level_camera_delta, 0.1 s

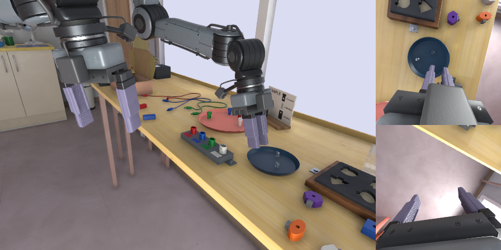R -136 148 349, 11 99 5, 93 -9 -37, 94. L 174 253 474, 19 94 -29, -83 -1 -56, 20. Base. Camera 312, 1 41 91, 100 -1 0

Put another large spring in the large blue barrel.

R500500500500500500500 L528501485500500500500 B500500500
